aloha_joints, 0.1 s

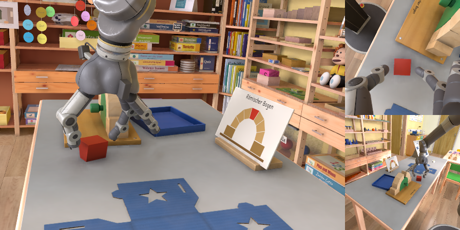R joints 18 30 7 104 -9 71 -73, 533 -50 794, -18 26 -95, 82 57 0, 66, tips 0 -46 176, 30 122 160, 0 43 178, -30 124 157. Torso joints 597. Base. Camera 596 -748 1041, 12 95 -28, 99 -11 7
[0.319, 0.516, 0.114, 1.820, -0.158, 1.236, -1.268, 0.43, 0.000, -0.046, 0.176, 0.030, 0.122, 0.160, 0.000, 0.043, 0.178, -0.030, 0.124, 0.157, 0.597, 0.000, 0.000, 0.000]

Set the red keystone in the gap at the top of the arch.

[0.322, 0.542, 0.115, 1.829, -0.139, 1.192, -1.264, 0.37, 0.000, -0.041, 0.176, 0.030, 0.125, 0.157, 0.000, 0.038, 0.178, -0.030, 0.124, 0.157, 0.597, 0.000, 0.000, 0.000]
